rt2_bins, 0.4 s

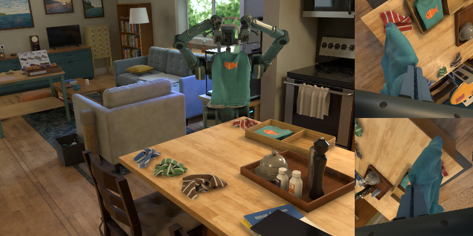R 411 -77 478, 42 8 -90, -90 -1 -43, 3. L 416 79 476, 43 -9 -90, 90 0 43, 3. Base. Camera 2689 -139 843, -94 -9 -33, -8 100 -5

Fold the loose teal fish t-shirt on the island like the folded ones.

0 128 128 128 128 128 128 248 128 128 128 128 128 128 253 133 95 142
